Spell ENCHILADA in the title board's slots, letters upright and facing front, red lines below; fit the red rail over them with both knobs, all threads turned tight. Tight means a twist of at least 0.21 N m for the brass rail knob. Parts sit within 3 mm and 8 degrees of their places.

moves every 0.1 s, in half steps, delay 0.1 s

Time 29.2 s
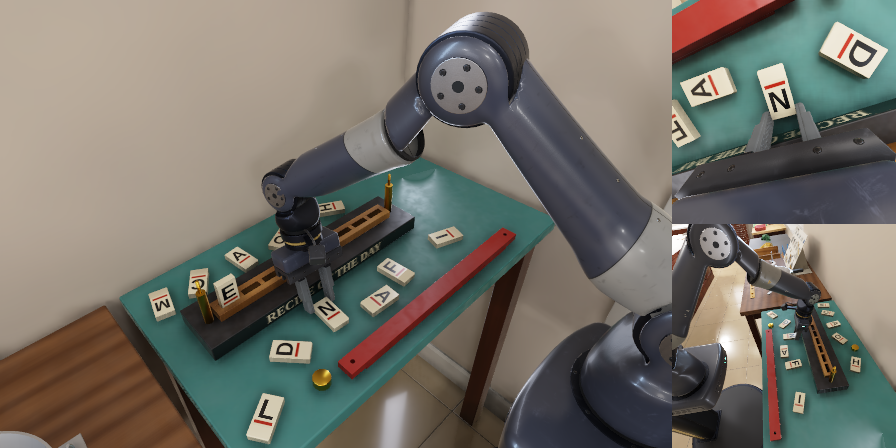C539 R490656385516597479421500439033e536544365

hold
R502496498
R502484500502500502500
R500468500503500507500
R494450499505500515500
R488440500509500526500
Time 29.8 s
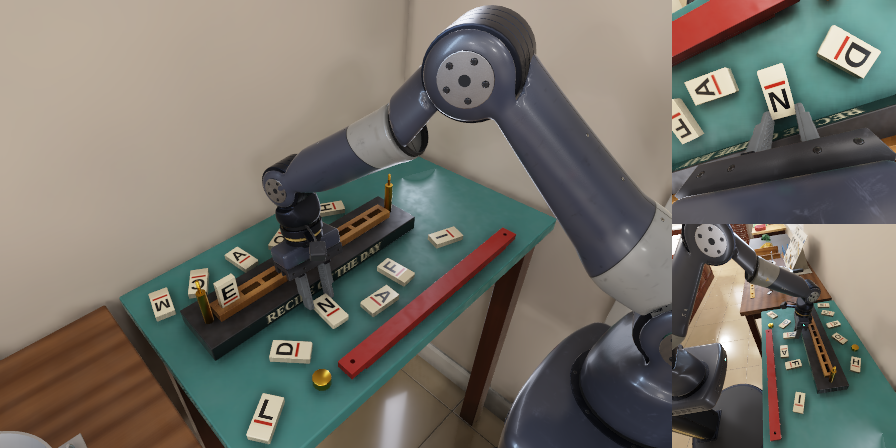C539 R490652385512597481421498439033e540539363

R476438500513500541500
R467444500517500552500
R462452499522502559500
R457456500528504560500
R457460502535504555500
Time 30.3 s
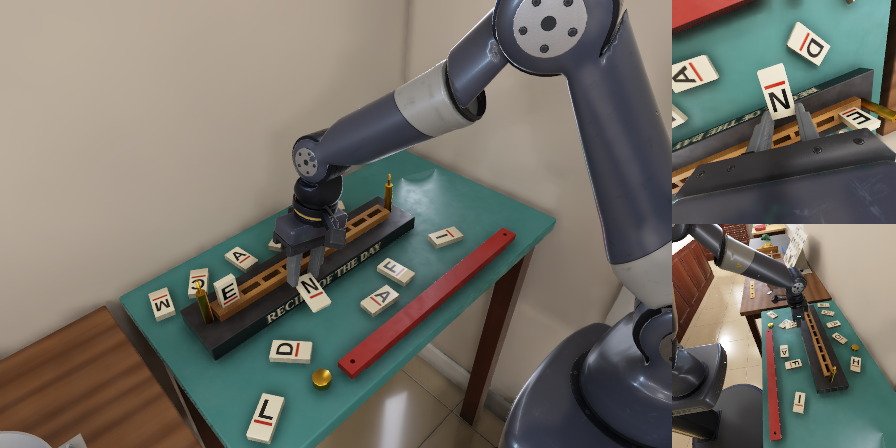C539 R481638385470595496427474437033e555525354

R459462503539506552500
R469472502536506537500
R481482503526506523500
R480484498521504518500
R484484501521504516500
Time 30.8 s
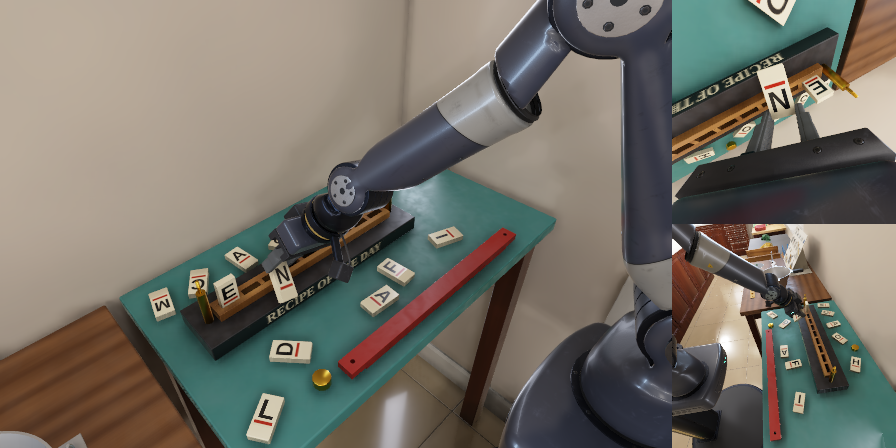C539 R472631385439576524434469432033e557522348

R484484501525504517500
R475478502539510519500
R469474502551514522500
R471474503555518520500
R475478504554518516500
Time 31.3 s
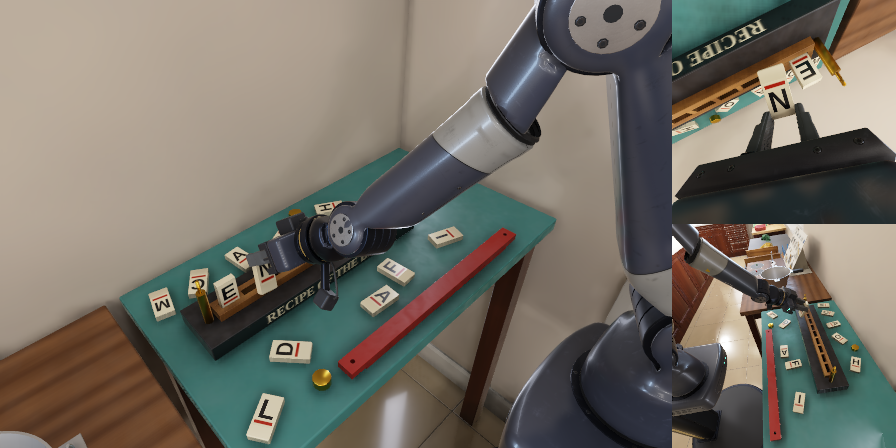C539 R465625386431551551433482428033e549526342

R481486503545518510500
R487494502535516506500
R494506501522510502500
R496514499
R500510500502500500500
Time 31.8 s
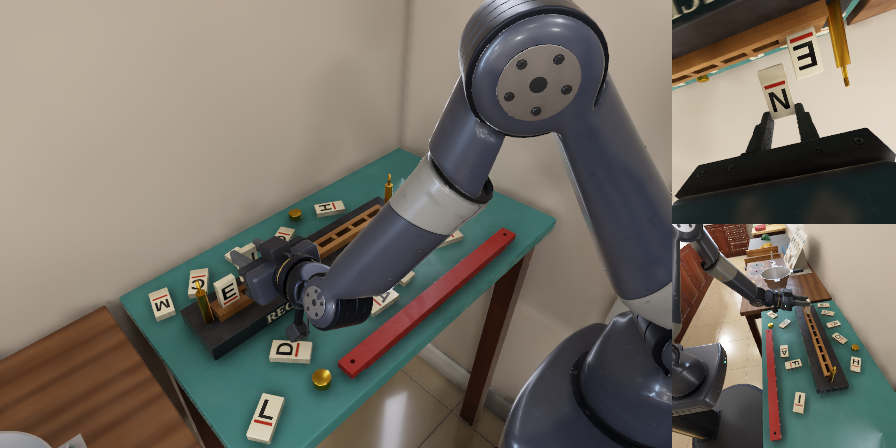C539 R461624386436526573425500434033e536534338

hold
hold
hold
R502502500
R502506502498500502500
R502510502495500503500
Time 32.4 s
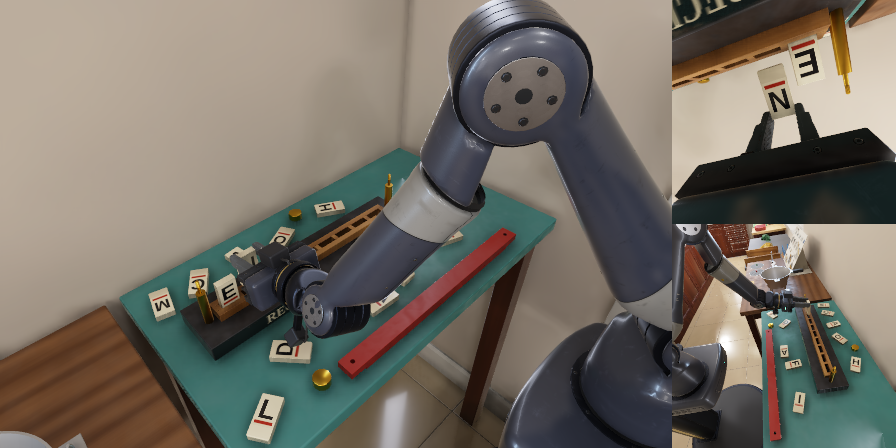C539 R461626386436526572425500434033e536535338

R502510502
R502510502498500502500
R502508500
R502510500
R502510500
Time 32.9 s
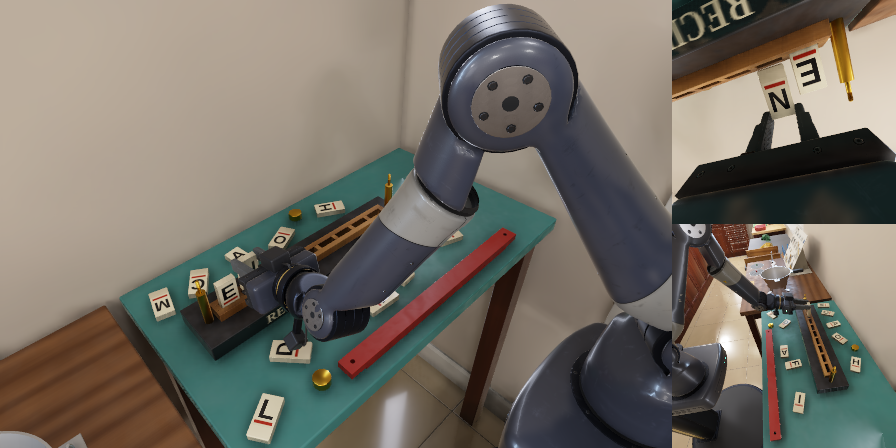C539 R460629387436527572425497434033e534537339

R502510500
R504508501
R504508501
R504510501
R502510500
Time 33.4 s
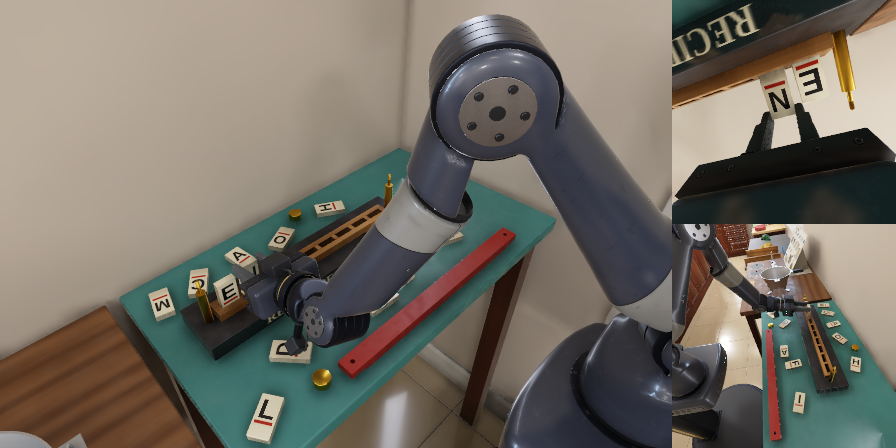C539 R460632387436527572425497434033e532539339

R502508500
R502506500
hold
hold
R502500500500500500510
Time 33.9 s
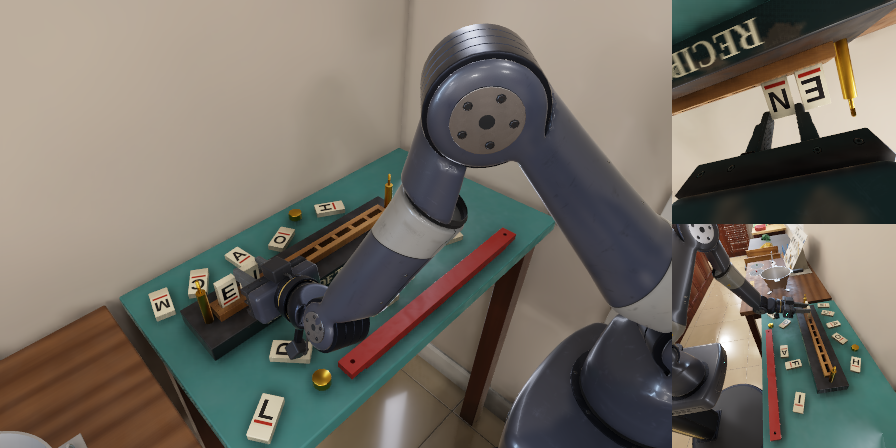C539 R460634387436526572425497434033e531540340

R502500500500500500505
hold
hold
R505492497
R507478493500500502500
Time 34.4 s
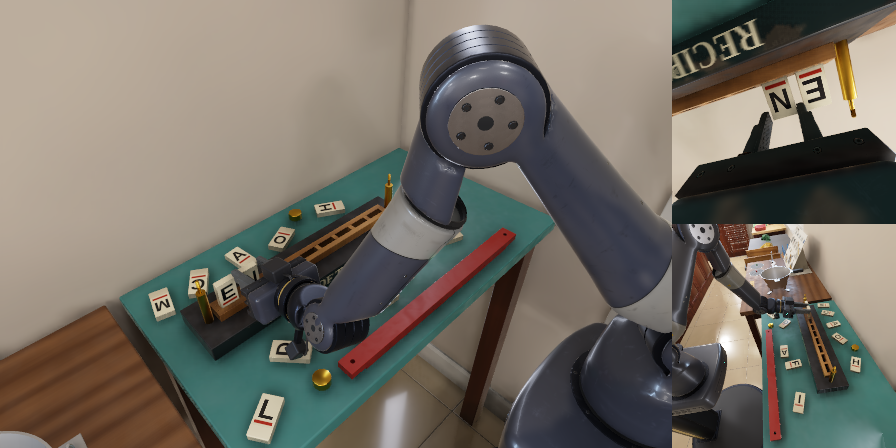C539 R460634387436527572425497434038e531540339

R501462492499498504500
R489448496501494504500
R476450500503486496512
R467470504504472478500
R464490506509462463500
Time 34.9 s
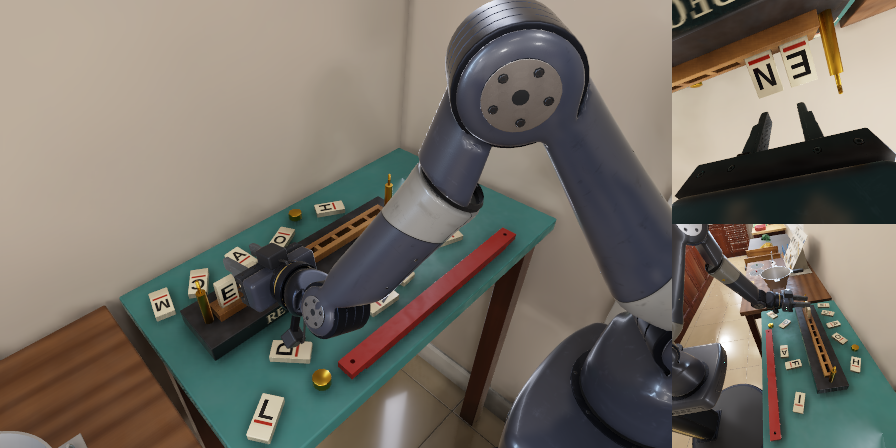C539 R457624385431527567430499428048e538533340

R466500506512456455500
R471504505514454456500
R475506506516454456500
R477510506518452457500
R477510504520452459500
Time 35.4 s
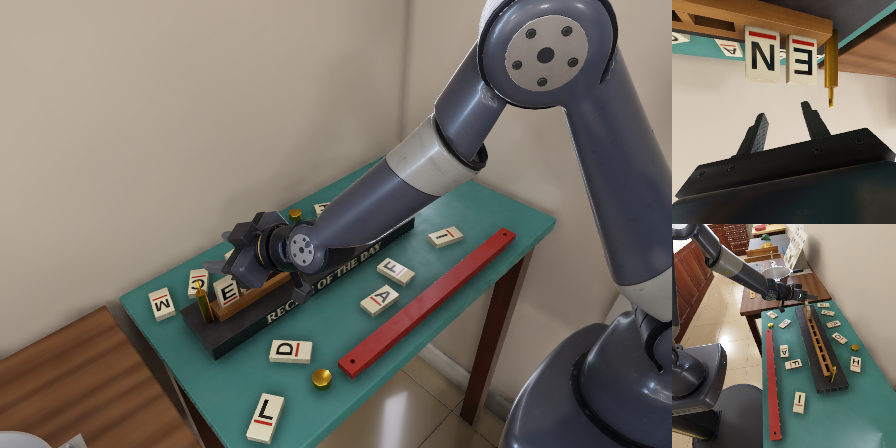C539 R448625387424550541471531409050e544530347

R481510505519452461500
R481510503521454461500
R483512505523452462500
R485514503523452464500
R487512504523452464500
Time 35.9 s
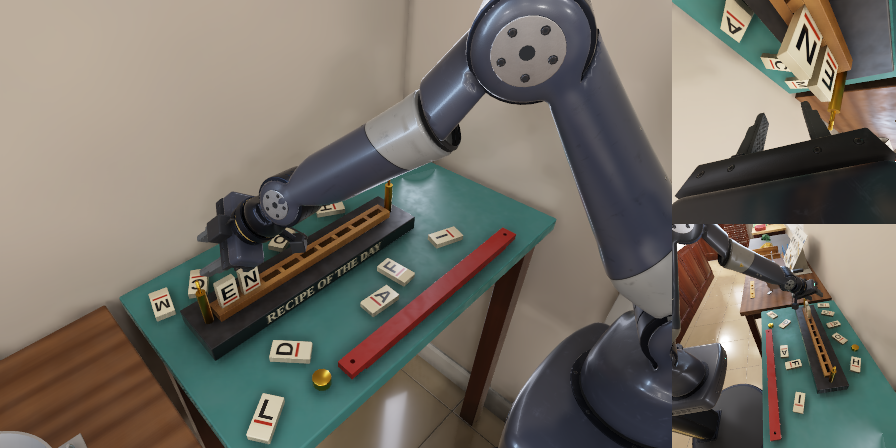C539 R442628388432571521527550418050e542533352

R487512506523452464500
R487514506525452464500
R489516506525452462500
R491516506525454462500
R492516509523454462500
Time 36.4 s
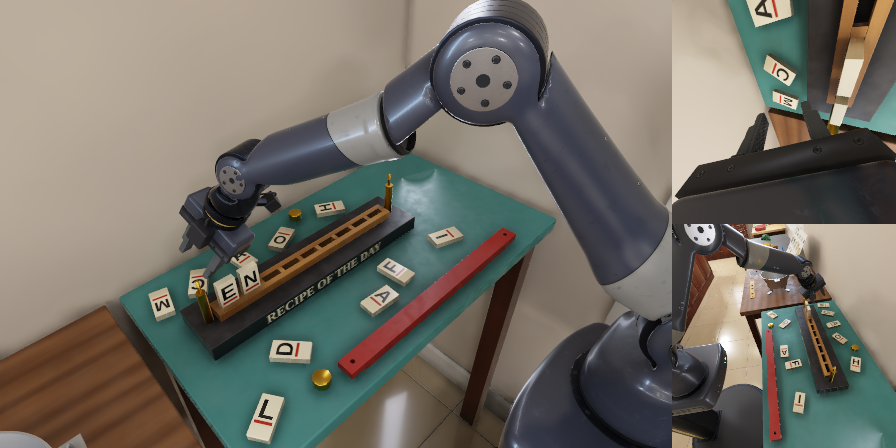C539 R438632389453587513575547454050e533542355

R492518509523454462500
R490520508524456460500
R490522508524458460500
R492524511521462461500
R494528509518468467500
